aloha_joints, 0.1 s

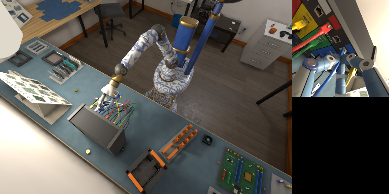R joints 49 26 32 91 22 12 20, 699 -221 238, 84 -8 -53, 18 -89 42, 2, tips 0 -10 146, 6 3 146, -9 5 147. Torso joints 414. Base. Camera 920 127 953, -49 -18 -85, -44 89 7
[0.858, 0.447, 0.566, 1.593, 0.377, 0.208, 0.351, 0.01, 0.000, -0.010, 0.146, 0.006, 0.003, 0.146, -0.009, 0.005, 0.147, 0.414, 0.000, 0.000, 0.000]

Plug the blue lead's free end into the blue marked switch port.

[0.811, 0.473, 0.525, 1.555, 0.361, 0.212, 0.372, 0.07, 0.000, 0.008, 0.137, -0.014, -0.008, 0.131, 0.013, -0.007, 0.131, 0.414, 0.000, 0.000, 0.000]
